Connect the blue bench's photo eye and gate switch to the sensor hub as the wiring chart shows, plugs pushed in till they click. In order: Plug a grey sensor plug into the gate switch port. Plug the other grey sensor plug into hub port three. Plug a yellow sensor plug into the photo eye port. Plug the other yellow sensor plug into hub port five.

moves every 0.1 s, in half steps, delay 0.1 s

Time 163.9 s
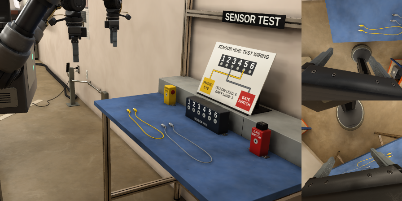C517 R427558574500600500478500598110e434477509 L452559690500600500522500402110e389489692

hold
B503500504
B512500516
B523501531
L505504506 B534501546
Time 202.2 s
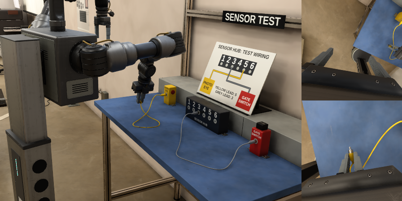C517 R489635679484594531589500546013e526546609 L429560747500600500565500424110e373489720

R582482404498560501500
R587494400498564501500e545490405
R586502399500564500500e538492406
R586502399500564500500e530492410
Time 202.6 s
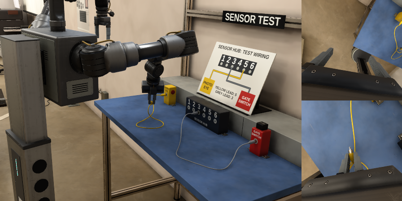C517 R507631659499594535600500503013e537542589 L430560747500600500565500424110e373489720

R584500400500562500500
R586500399497562500500
R586502399497564500500
R584502400500564500500
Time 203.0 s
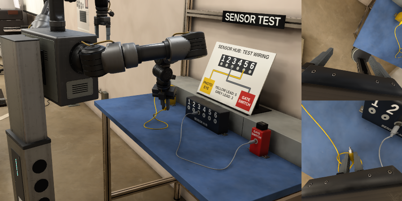C517 R525631637514594532591501458013e543541569 L429559747500600500565500424110e373489719

R585502402500564500500e505492422
R585502402499562498500
R584504413497556500500
R580510431498548501500
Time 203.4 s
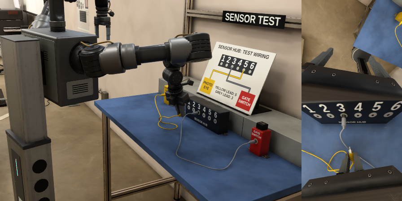C517 R543632617527594522563501422013e544541552 L429559747500600500565500424110e373490719

R569520465499532498500
R555526495499516498500
R533516509
R516506508
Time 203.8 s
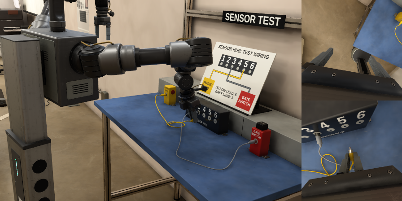C517 R556636611530594516546500411013e544544546 L430559747500600500565500424110e373490719

hold
hold
hold
hold
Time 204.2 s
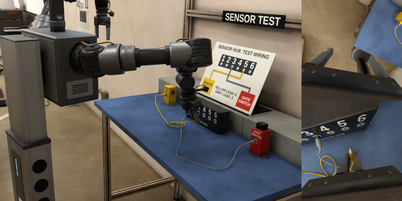C517 R557636611530594516546500411013e544544546 L429559747500600500565500424110e373490719

R516498510
R531498519
R539498523
R537500521
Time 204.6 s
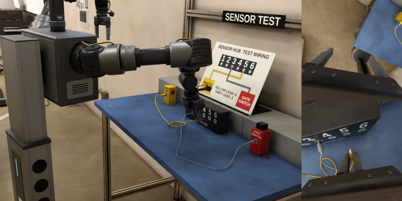C517 R561636614530594516546500411013e544545547 L429559747500600500565500424110e373490719

R532500518e501496520
R527500514
R520498512
R516500508
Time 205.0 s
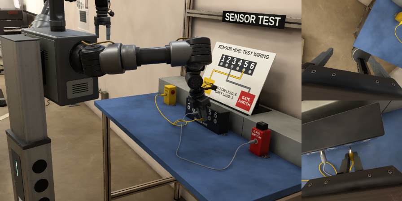C517 R568636617530594516546500411013e545544551 L429560747500600500565500424110e373489720

R515498506
R517500509
R520500512
R523500513
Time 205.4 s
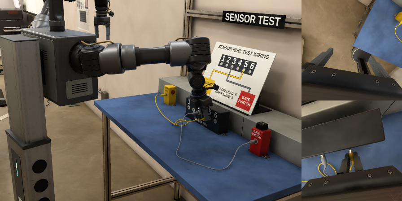C517 R570636618529594515547500412013e545545553 L429559747500600500565500424110e373489720

R522500511
hold
hold
R505500503
R497500500
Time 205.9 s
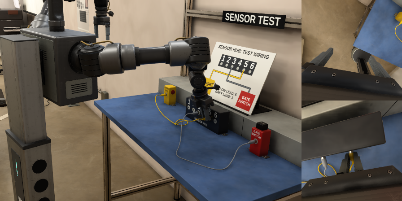C517 R571636619529595515547500412013e545545554 L429559747500600500565500424110e373489720

R496500498
hold
hold
R496500501500498500517
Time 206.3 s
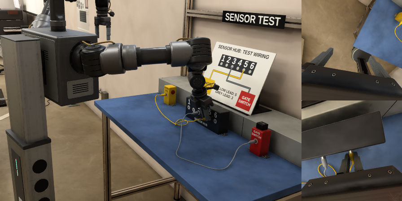C517 R571636619530594516546500411013e545545553 L430560747500600500565500424110e373489720

hold
hold
hold
R496496498
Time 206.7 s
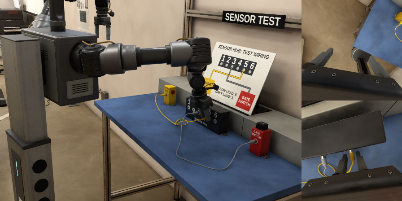C517 R570636619530594516547500412030e545545553 L429559747500600500565500424110e373489720

R484480490
R471460482500500500504
R454442475
R445430470500502500510
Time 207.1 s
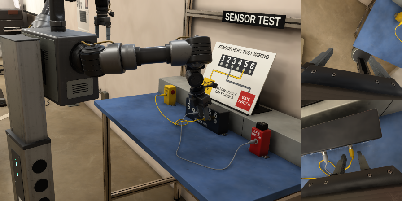C517 R567632617530594516547500412034e544542550 L430560747500600500565500424110e373489720

R441426468e488450466
R442428469500500500506e486448470
R450440473e487456477
R464454480e489464483
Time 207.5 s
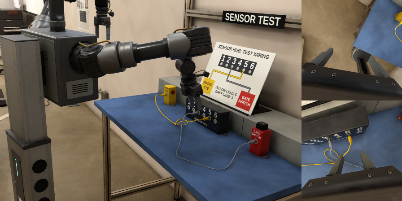C517 R555617610531594517547500412050e542533543 L429560747500600500565500424110e373490719

R480476488e491472495
R495492497e497490500
Re500498503
hold
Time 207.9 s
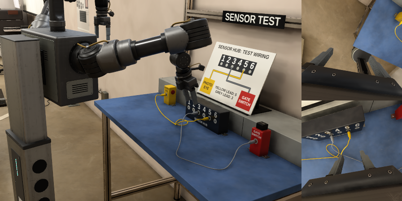C517 R550611608531594517547500412050e540528540 L429559747500600500565500424110e373489719

R499500498
hold
hold
hold
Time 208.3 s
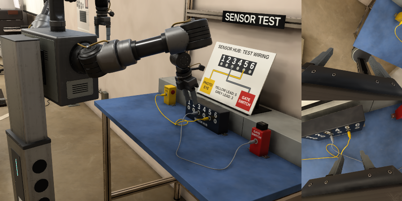C517 R550611608531594516547500412050e540527540 L429559747500600500565500424110e373489719

hold
hold
hold
hold
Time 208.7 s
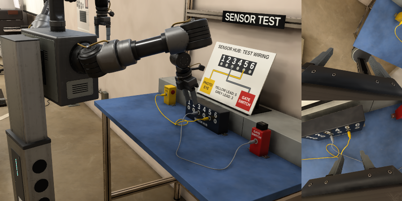C517 R550611608531594516547500412050e540527540 L429560747500600500565500424110e373489719

hold
hold
hold
hold
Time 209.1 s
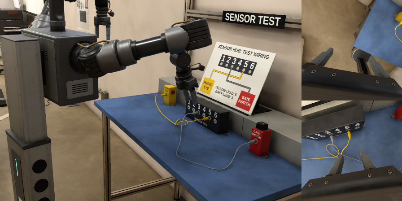C517 R550611608531594516547500412050e540527540 L429559747500600500565500424110e373489719

done
